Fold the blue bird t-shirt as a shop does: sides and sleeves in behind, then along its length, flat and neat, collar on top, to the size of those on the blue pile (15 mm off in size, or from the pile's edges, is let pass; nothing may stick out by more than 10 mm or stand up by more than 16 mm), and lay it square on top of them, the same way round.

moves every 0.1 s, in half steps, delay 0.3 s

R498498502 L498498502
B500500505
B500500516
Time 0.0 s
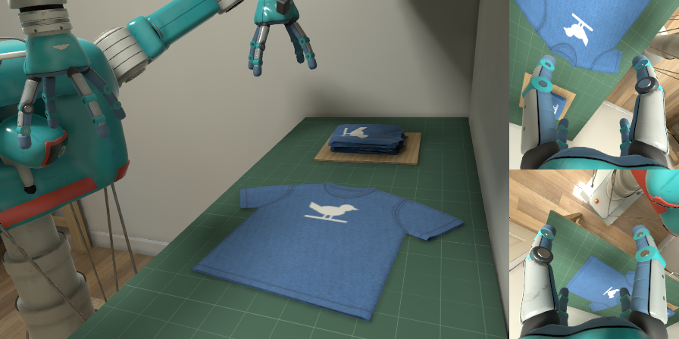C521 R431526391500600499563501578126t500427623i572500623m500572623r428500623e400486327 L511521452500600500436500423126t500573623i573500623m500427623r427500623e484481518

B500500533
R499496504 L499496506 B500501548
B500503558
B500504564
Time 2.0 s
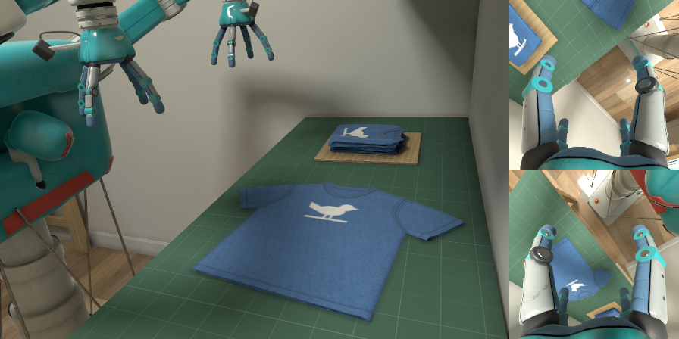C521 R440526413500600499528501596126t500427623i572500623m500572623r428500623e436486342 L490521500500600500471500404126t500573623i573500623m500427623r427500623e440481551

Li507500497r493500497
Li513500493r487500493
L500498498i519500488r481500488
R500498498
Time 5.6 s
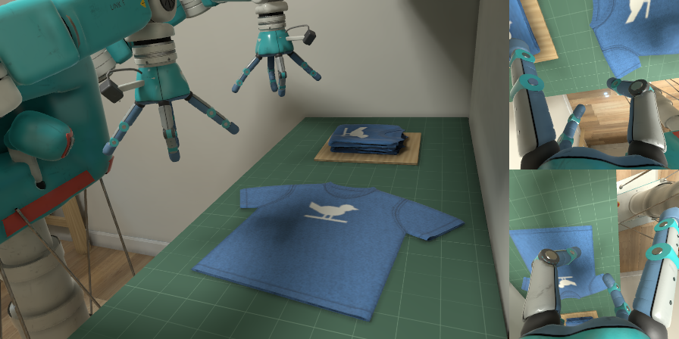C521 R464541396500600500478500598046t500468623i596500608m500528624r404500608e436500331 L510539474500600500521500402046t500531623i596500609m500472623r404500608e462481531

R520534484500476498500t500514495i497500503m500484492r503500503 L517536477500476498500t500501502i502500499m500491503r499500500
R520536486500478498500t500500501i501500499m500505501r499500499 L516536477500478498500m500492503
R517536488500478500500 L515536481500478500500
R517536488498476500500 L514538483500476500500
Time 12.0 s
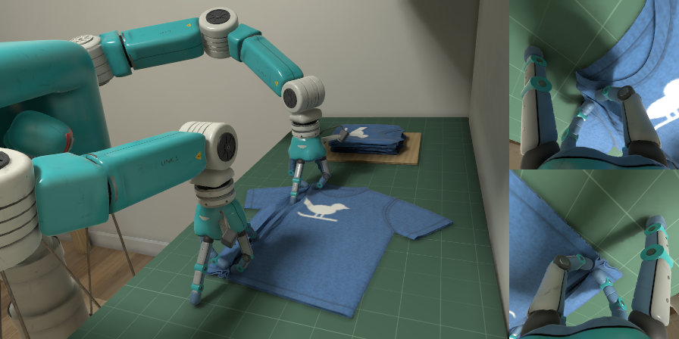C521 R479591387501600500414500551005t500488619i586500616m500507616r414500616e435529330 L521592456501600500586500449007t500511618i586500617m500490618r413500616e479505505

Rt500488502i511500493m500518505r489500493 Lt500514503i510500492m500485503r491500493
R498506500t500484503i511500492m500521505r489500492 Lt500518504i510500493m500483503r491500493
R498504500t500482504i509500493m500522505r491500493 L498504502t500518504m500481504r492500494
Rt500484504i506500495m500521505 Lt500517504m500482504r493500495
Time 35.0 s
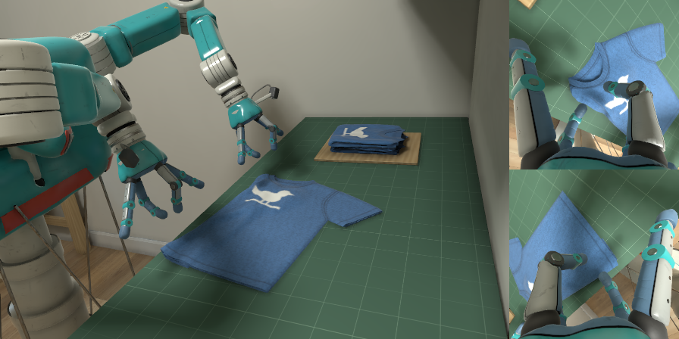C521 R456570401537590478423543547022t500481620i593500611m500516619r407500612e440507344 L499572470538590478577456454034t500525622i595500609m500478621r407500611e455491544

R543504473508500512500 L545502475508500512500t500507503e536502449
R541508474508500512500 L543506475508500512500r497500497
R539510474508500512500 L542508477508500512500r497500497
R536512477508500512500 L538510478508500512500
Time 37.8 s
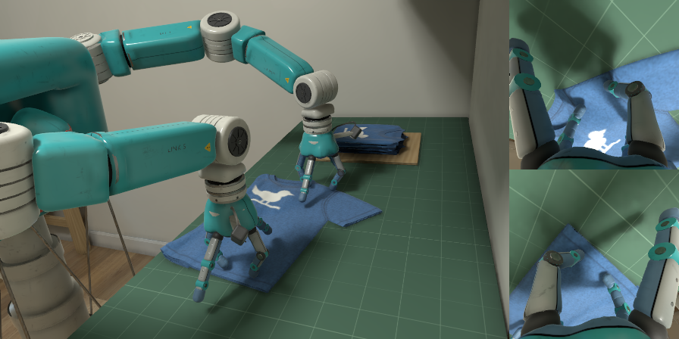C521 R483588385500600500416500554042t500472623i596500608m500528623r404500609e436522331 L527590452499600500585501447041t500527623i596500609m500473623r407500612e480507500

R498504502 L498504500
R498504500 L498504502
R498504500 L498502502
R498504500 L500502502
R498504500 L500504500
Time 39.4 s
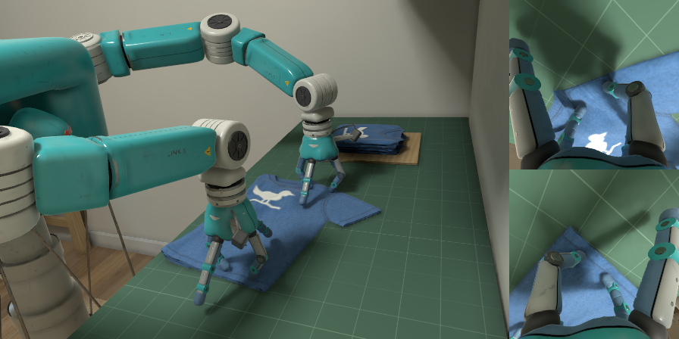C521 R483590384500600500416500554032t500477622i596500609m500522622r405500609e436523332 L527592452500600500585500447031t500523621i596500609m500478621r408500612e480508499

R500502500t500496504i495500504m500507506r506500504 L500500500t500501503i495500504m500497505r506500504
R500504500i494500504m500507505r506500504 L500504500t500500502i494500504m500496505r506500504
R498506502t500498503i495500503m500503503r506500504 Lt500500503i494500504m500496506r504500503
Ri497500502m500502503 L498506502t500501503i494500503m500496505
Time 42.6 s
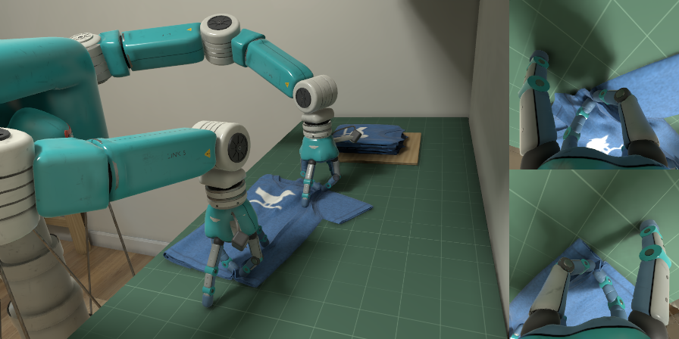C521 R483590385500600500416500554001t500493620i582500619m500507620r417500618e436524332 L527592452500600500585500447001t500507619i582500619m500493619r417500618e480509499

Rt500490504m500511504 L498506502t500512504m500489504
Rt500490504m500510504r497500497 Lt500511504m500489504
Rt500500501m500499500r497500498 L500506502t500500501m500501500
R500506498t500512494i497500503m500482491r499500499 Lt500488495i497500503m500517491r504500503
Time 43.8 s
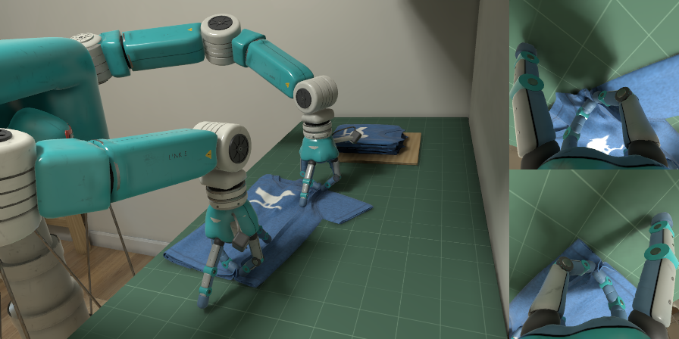C521 R483591384500600500416500554000t500493618i591500613m500506617r410500613e436524332 L527592452500600500585501447000t500507618i591500613m500495617r410500613e480509499

R498504500t500513492i494500503m500481487r503500502 Lt500486492i494500503m500518488r506500503
Rt500512493m500483489r501500501 Lt500488494m500516490r505500503
Rt500519486i498500501m500474478 Lt500482487m500525480
Rt500520485i497500502m500473476 Li496500502r504500502
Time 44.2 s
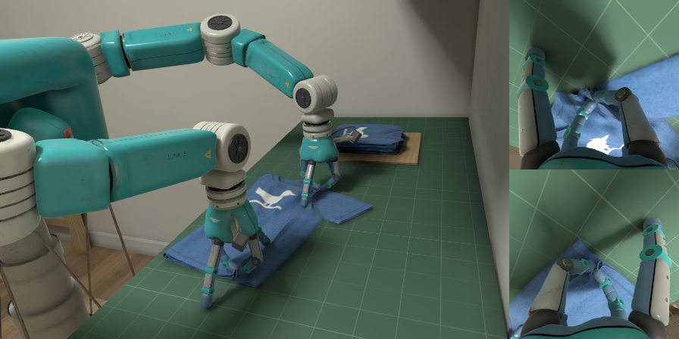C521 R483591385500600500416500554000t500493619i584500618m500506618r414500617e436524332 L527592452500600500585500447000t500507619i584500618m500495617r416500618e480509499

Rt500523482i496500502m500469471 Lt500477481m500530471r503500502
Rt500523481i497500501m500469470 Lt500476480m500531469
Ri499500500m500468469 L498504502i498500501m500532469
Ri499500500 Lr502500501
R498504500 Lm500532468r501500500
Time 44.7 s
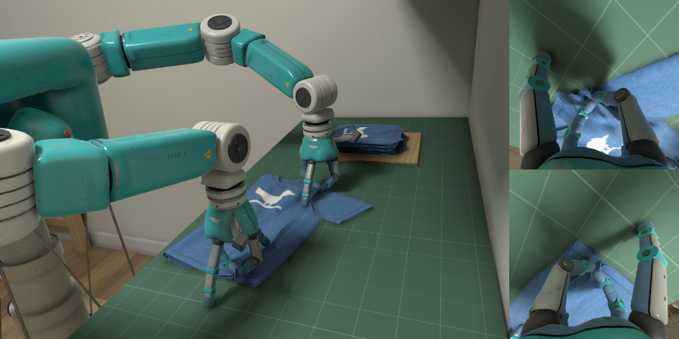C521 R483591385500600500416500554000t500493619i578500621m500506618r415500618e436524332 L527592452500600500585500447000t500507619i577500621m500495618r419500619e480509499

hold
Lr502500501
Lr504500502
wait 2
R498498502502500500500 L498500502500502502500r504500502
R496490501504500499500 L497494503498502502500
R496486501 L497488503498500502500t500476479
R496482501503500497500t500523480 L496482501496500501500r503500501
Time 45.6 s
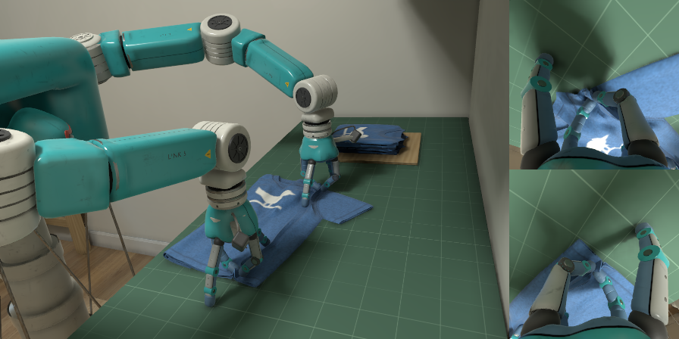C521 R483590385500600500416500554000t500494619i576500621m500506618r415500618e436524332 L527592452500600500585500447000t500507620i576500622m500495619r419500620e480509499

R496482501505500497500 L496480501495500503500
R496482501505500497500 L497482503495500503500r502500501
R496484501 L497484503
R495482503504500499500 L496482501497500503500
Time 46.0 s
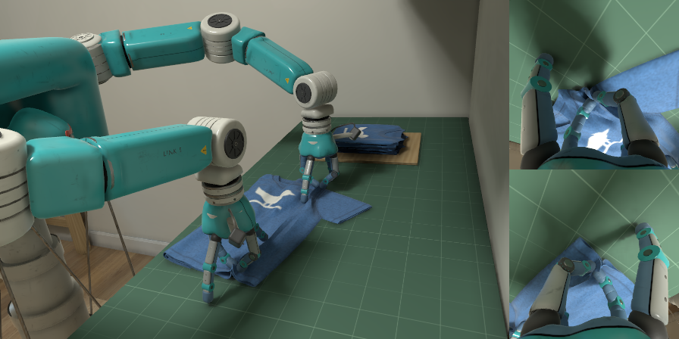C521 R483588385501600503416500554000t500493619i576500622m500506619r416500618e435523330 L526590453498600498584500446000t500507620i576500622m500495619r423500621e480508501

R493480503506500499500 L491480502497500505500
R491478504508500502500 L490478506498500508500
R488476508509500504500 L488476508498500508500
R488476506509500504500 L488476508500498510500
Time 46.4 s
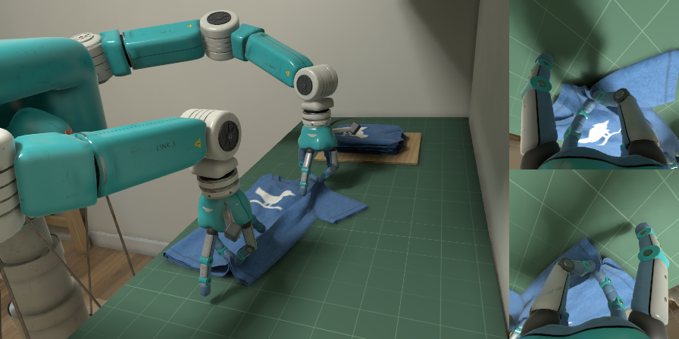C521 R482585385503600507416499554000t500493619i576500622m500506619r416500618e434522327 L526586453495600495584501446000t500507620i576500622m500495619r425500622e479507503

R488478506508500502500 L488478506500498510500
R488478506508500502500 L488476506498500508500
R488478506509500504500m500468468 L490476508498500508500
R488476508509500504500 L488476508500500510500
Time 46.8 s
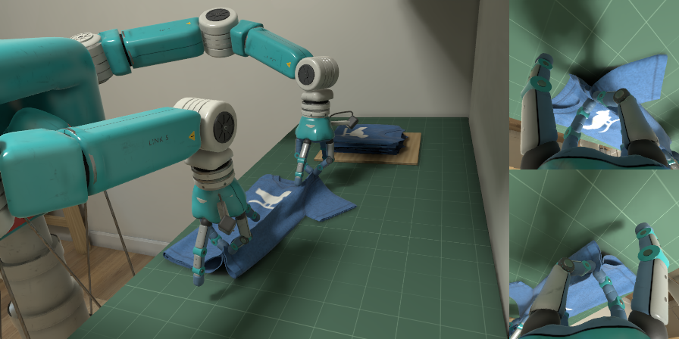C521 R480580387501599513416493553000t500493619i576500622m500506619r416500618e433521325 L523582455488599494584507447000t500507620i576500622m500495619r425500622e479505505

R488476506507502504500 L488476506500500510500
R488478506507502504500 L488478508500500508500
R486478509507500504500 L488478509503500507500
R483478511505500505500 L484478509503500507500
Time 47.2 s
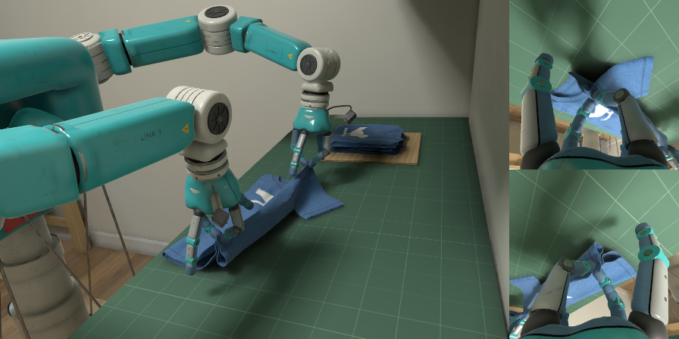C521 R478575388498598519416488553000t500493619i576500622m500506619r416500618e432521322 L521577456482598493584512446000t500507620i576500622m500495619r425500622e479503506

R483480511505500507500 L481480510503498507500
R483480511505500507500 L483480512505498507500
R483480511503500505500 L483480511505500507500
R484478509503500505500 L482478508503500505500
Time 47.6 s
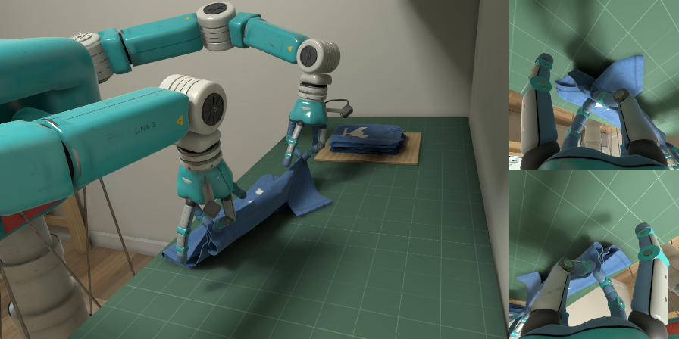C521 R474571390495597524417483553000t500493619i576500622m500506619r416500618e432520321 L518573458476597495583517447000t500507620i576500622m500495619r425500622e478502507

R483478511505500507500 L481478510503500505500
R483478511505500507500 L483480512505500507500
R483480511505500505500e502488500 L483480511505500507500
R483480511503500505500e498492498 L484480509505500507500
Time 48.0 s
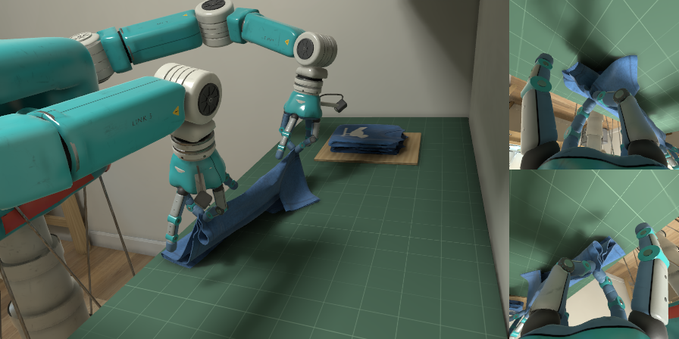C521 R471567392490596527418477552000t500494619i576500622m500506619r416500618e432519321 L514569460472596497582522448000t500507620i576500622m500495619r425500622e477499509

R481482510503500507500e500496500 L481482510
R483488511505500507500 L483486511503500505500
R486488509505500505500 L486488509505500507500
R486488509505500505500 L486488507505500507500
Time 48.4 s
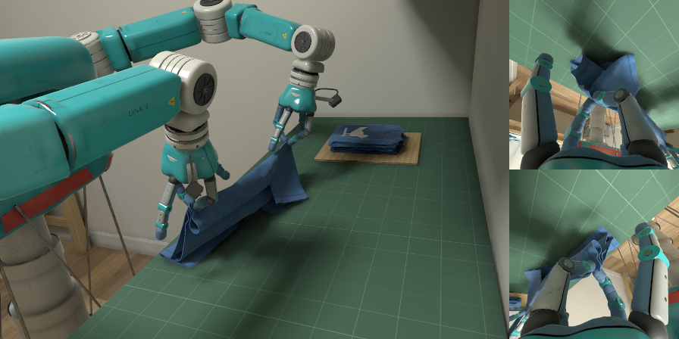C521 R468564394487595529419473552000t500494619i576500622m500506619r416500618e432517321 L511565462468595500581528449000t500507620i576500622m500495619r425500622e477497510

R484488509503500507500 L484488509503500505500
R483488511503500507500 L483488511503500505500
R485486511505500505500 L484488509503500507500
R486488509505500505500 L486488507503500507500
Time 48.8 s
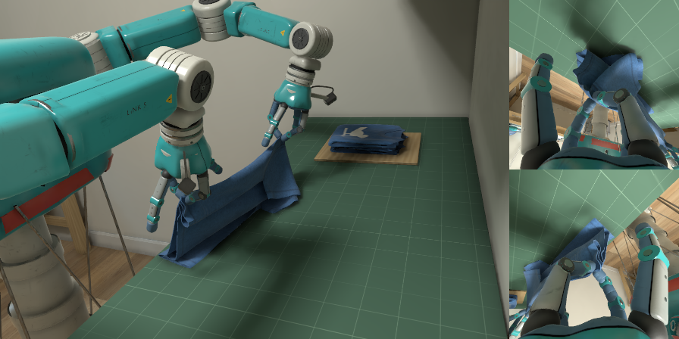C521 R464561396481593532420466550000t500494619i576500622m500506619r416500618e432517321 L508563464463593503580533449000t500507620i576500622m500495619r425500622e476496511

L491490504503500503500
hold
L498498502
hold
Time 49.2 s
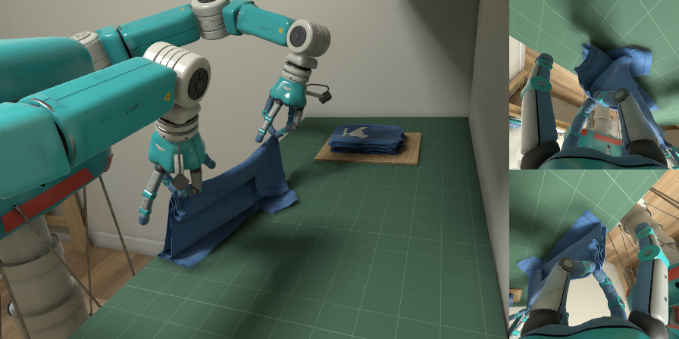C521 R462559398478591535422462549000t500494619i576500622m500506619r416500618e432518321 L505561466459591505578537450000t500507620i576500622m500495618r425500622e476495513

hold
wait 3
R496496501 L498496502
R488492506500500502500 L490492506500500502500
R483488511502500502500 L483486511501500504500
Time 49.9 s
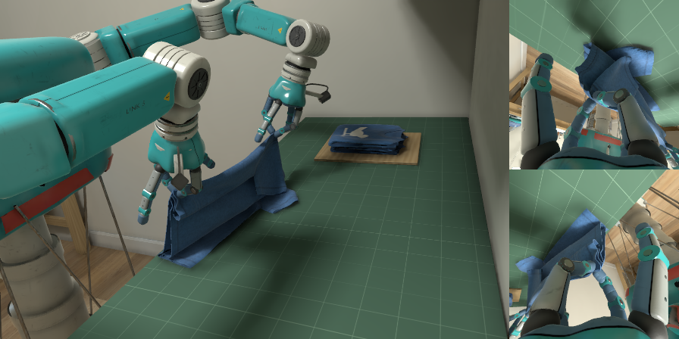C521 R461559398477591535422462549000t500494619i576500622m500506619r416500618e432518321 L505561466459591506578538450000t500507620i576500622m500495618r425500622e476495513

R478486514503500503500 L479484512503500505500
R478486514503500505500 L479486512503500505500
R479486512503500505500 L479486512503500505500
R480486514503500505500 L479488512501500504500
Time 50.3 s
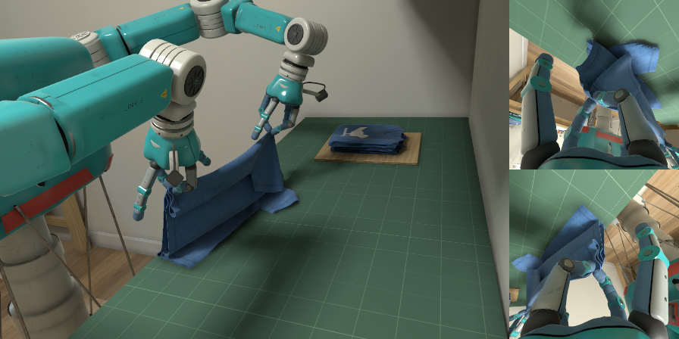C521 R459558400476590535422460549000t500494619i576500622m500506619r416500618e432518321 L502559468457590507577540451000t500507620i576500622m500495618r425500622e475494514

R481490512503500505500 L481490510501500504500
R483494511503500505500 L483492511503500505500
R486496509 L486496509503500505500
R484496509503500503500 L484496509503500505500
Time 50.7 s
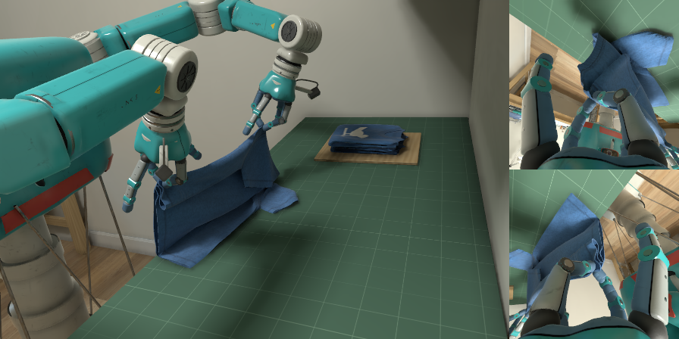C521 R454555403473589537424456548000t500494619i576500622m500506619r416500618e432518321 L498557470454589508576543451000t500507620i576500622m500495618r425500622e474492517

R484496509503500505500 L483496511
R484496509503500505500 L485496511502500502500
R483496511 L486496509503500505500
R486496509502500502500 L484496507e498492502
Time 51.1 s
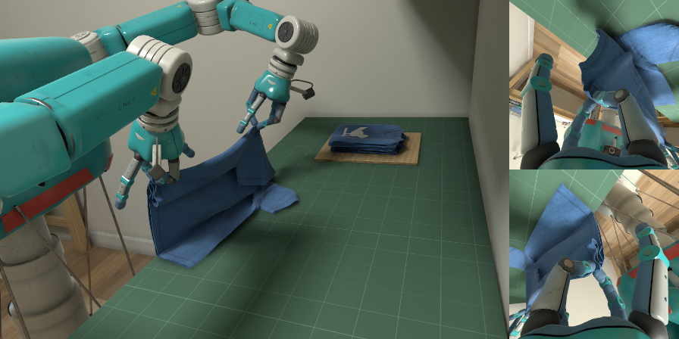C521 R451555405470587539425453547000t500494619i576500622m500506619r416500618e432519321 L495556472451587510574547452000t500507620i576500622m500495618r425500622e473492519

R490496506502500502500 L489496504
hold
hold
hold
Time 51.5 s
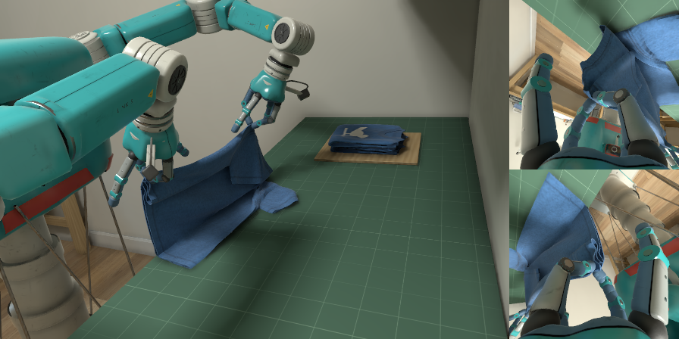C521 R448555406468586540427451547000t500494619i576500622m500506619r416500618e432520321 L492556474449585511573550453000t500507620i576500622m500495618r425500622e472491520

hold
hold
hold
hold
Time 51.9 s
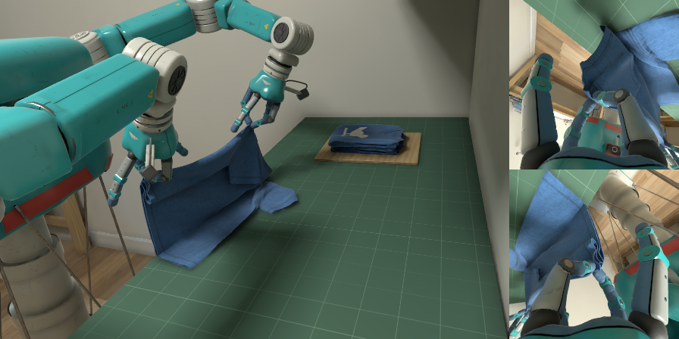C521 R448555407468586541427450546000t500494619i576500622m500506619r416500618e432520322 L492556474449586511573549453000t500507620i576500622m500495618r425500622e472491520

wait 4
L493496505
R496498501 L488494508
R495498503 L486492509
R495498503 L484490509
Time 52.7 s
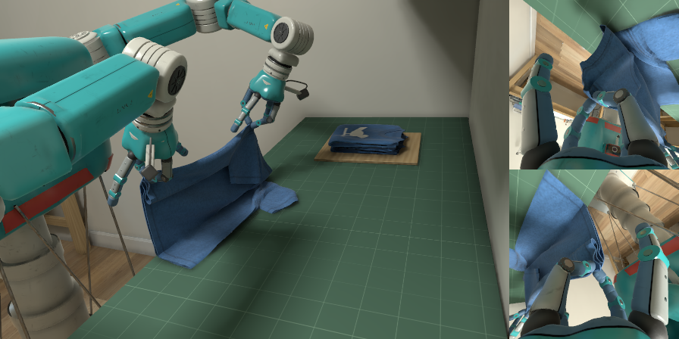C521 R448555407468586541427450546000t500494619i576500622m500506619r416500618e432520322 L492556474449586511573549453000t500507620i576500622m500495618r425500622e472491520

R495498503 L482490508
R493496505 L481490510502498502500
R493496505 L481490510
R493496503 L481492512
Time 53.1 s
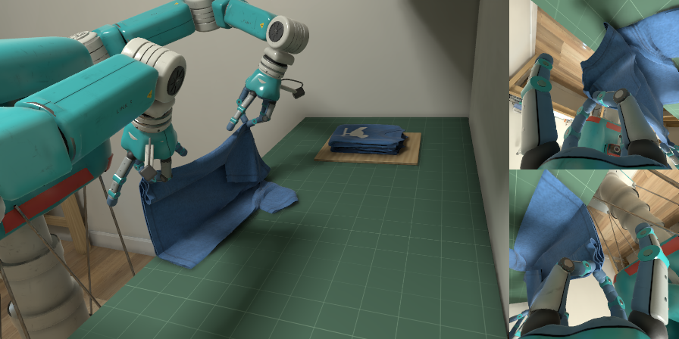C521 R448555407468586541427450546000t500494619i576500622m500506619r416500618e432520322 L489555476450586511573549453000t500507620i576500622m500495618r425500622e470490523

R493498503 L481492510
R495498503 L482490508
R495498503e500492498 L484490507
R495498503e500492498 L488492508
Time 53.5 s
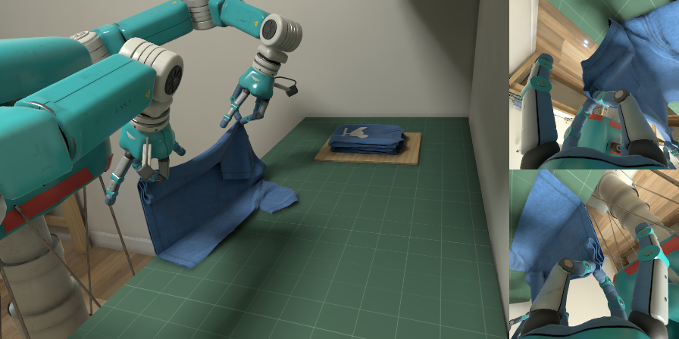C521 R447555408468586541427450546000t500494619i576500622m500506619r416500618e432520322 L485554478449585512573550454000t500507620i576500622m500495618r425500622e468489526

hold
hold
L498498500
hold
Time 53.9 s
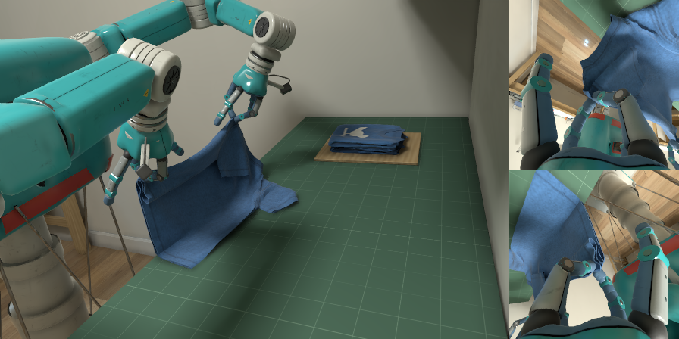C521 R446555408468586541427451547000t500494619i576500622m500506619r416500618e432519322 L482552480449585512573550454000t500507620i576500622m500495618r425500622e466488529

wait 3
R500502498502500502500 L500506498
R505510495 L503516497502500502500
R507514495502500502500 L507520495
R507512495503500503500 L507520495
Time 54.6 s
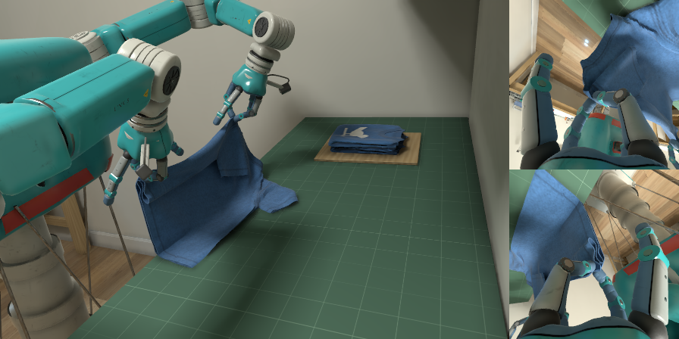C521 R446555408468586541427450547000t500494619i576500622m500506619r416500618e432519322 L482552480449585512573551454000t500507620i576500622m500495618r425500622e466488529

R505512495503500503500 L505520495502502500500
R505512495502500502500 L505518495
R508514494 L512518492
R512514492 L517518489
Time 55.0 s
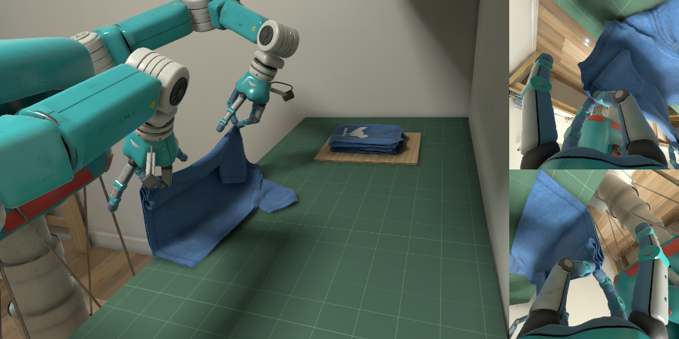C521 R447558407466584542428448546000t500494619i576500622m500506619r416500618e432522321 L484557479447584512572552454000t500507620i576500622m500495618r425500622e468490527

R512514491 L519516488
R512514491 L519514488500500500500
R512514491 L519514488
R512514492 L519516490
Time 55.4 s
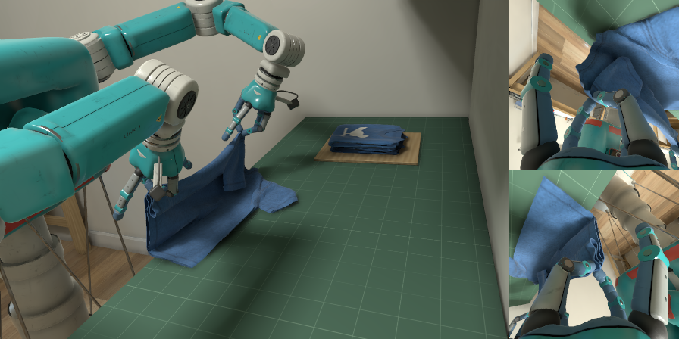C521 R450561406465583543428447545000t500494619i576500622m500506619r416500618e431524321 L486562477447584513572553454000t500507620i576500622m500495618r425500622e471493523

R512514491 L519516488
R512514491 L519514488
R512516491 L519514488
R512516491 L519514488
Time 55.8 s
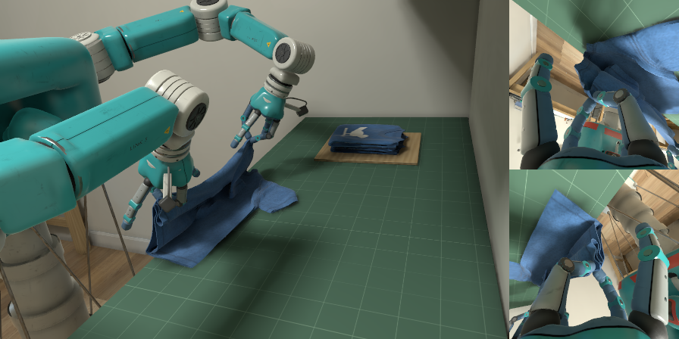C521 R453565404465583543428447545000t500494619i576500622m500506619r416500618e431526321 L491566474447584513572553454000t500507620i576500622m500495618r425500622e474496519

R512516491 L519514488
R512516491 L519514488
R514516491 L519514488
R514514491 L519514488
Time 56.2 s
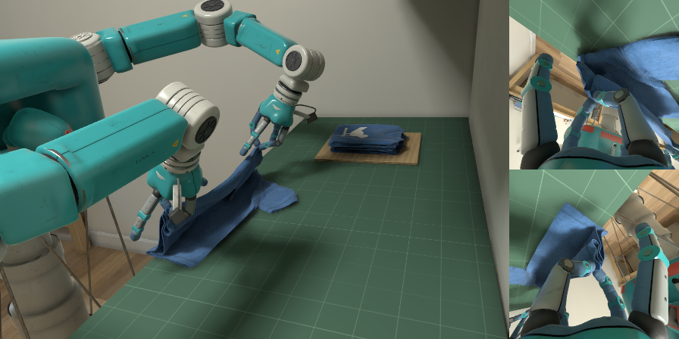C521 R456569402465583543428447545000t500494619i576500622m500506619r416500618e431528321 L496570472447584513572553454000t500507620i576500622m500495618r425500622e476500514

R514514491 L519514488
R512514491 L517512489
R505508495 L510506494
hold
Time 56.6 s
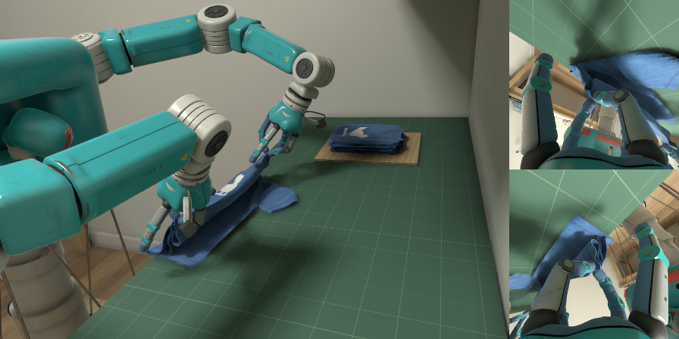C521 R459573400465583543429446545000t500494619i576500622m500506619r416500618e430530322 L500573469447584513572553454000t500507620i576500622m500495618r425500622e478503508

hold
hold
R500498500
hold
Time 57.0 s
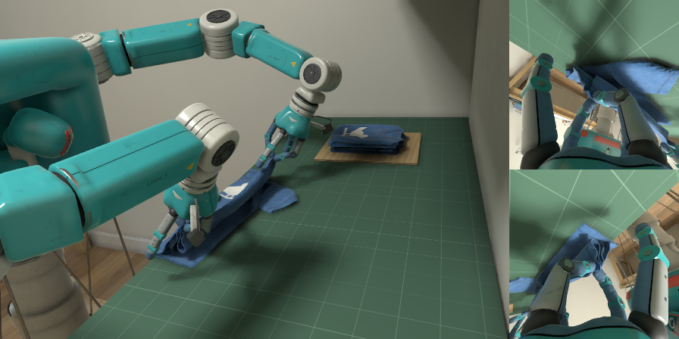C521 R461575398465583543428447545000t500494619i576500622m500506619r416500618e430531323 L503576467447584513572553454000t500507620i576500622m500495618r425500622e479506505

hold
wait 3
R502502498498500500500 L505502497
R505508495 L510508494498500498500
R508512494497500497500 L510510492
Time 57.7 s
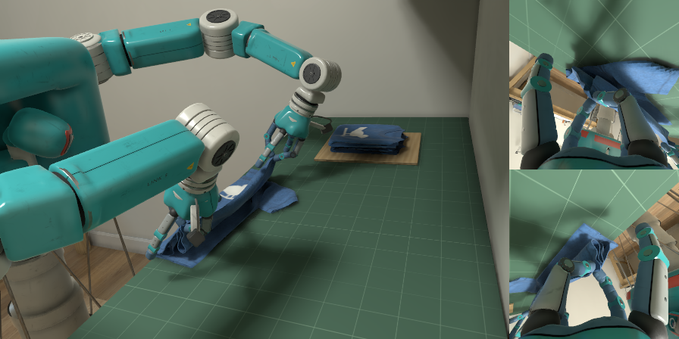C521 R462575398465583543428447545000t500494619i576500622m500506619r416500618e430531323 L503576467447584513572553454000t500507620i576500622m500495618r425500622e479506505

R508512494 L512510492498500498500
R508510494499500496500 L512508492499500496500
R508510494499500496500 L512508492499500496500
R510508492497500497500 L512506491499500496500
